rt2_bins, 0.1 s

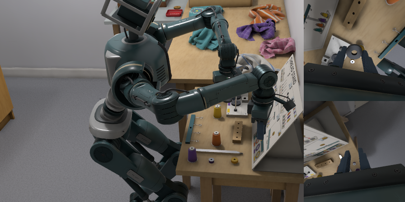R 478 -419 203, 1 0 -100, -33 -94 -1, 22. L 395 -41 114, 1 0 -100, -99 -16 -1, 41. Base. Camera 290 -1539 1021, -12 85 -52, 99 8 -9

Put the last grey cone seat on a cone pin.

0 128 128 128 128 128 128 204 134 136 132 128 128 139 174 128 128 128
